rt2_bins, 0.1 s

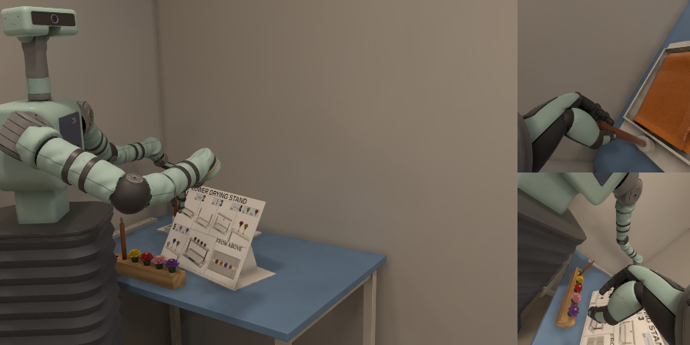R 350 26 306, -18 20 -96, -52 81 26, 15, tips 13 20 104, 13 59 105, 6 36 62. L 250 799 185, 0 -1 -100, -79 -61 1, 7, tips 12 -27 104, 19 -46 105, 5 -49 105. Base. Camera 551 -1570 746, 3 98 -21, 100 -3 -2

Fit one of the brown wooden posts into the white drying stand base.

0 128 128 128 128 128 128 207 128 128 128 128 128 128 128 128 128 128 128 126 128 128 128 255 128 128 128 128 128 128 128 128 128 128 128 128
